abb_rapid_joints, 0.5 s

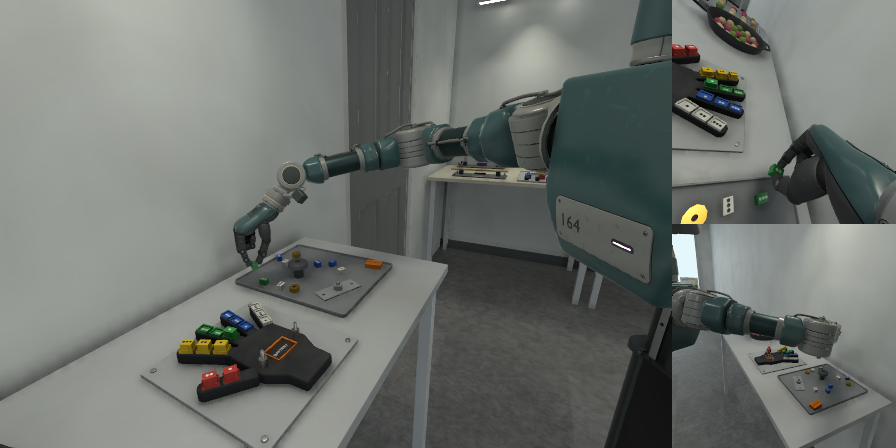R joints 71 69 -81 82 101 -41 -25, 603 -365 82, 7 3 -100, 87 48 7, 2, tips 15 33 124, 16 57 126, 6 44 66, -10 40 59, -21 40 54. Torso joints 722. Base. Camera 385 355 407, 2 -95 -31, -100 -1 -3
MoveAbsJ [70.5,69.3,-80.9,81.5,100.7,-41.0,-25.3], vmax, fine, tool0;
g_MoveTo 2.4;
Set_thumb [14.9,33.4,124.2];
Set_index [16.0,57.3,125.8];
Set_middle [6.3,44.2,66.5];
Set_ring [-9.8,40.5,58.6];
Set_little [-21.4,40.0,53.6];
Set_torso [721.9];
Set_base [0.0,0.0,0.0];

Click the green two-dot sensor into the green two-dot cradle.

MoveAbsJ [71.6,54.3,-79.1,77.7,109.1,-51.7,-46.9], vmax, fine, tool0;
g_MoveTo 0.0;
Set_thumb [16.0,44.3,121.3];
Set_index [17.1,47.2,122.7];
Set_middle [6.3,44.2,62.9];
Set_ring [-9.8,41.0,56.5];
Set_little [-21.5,41.2,51.1];
Set_torso [722.9];
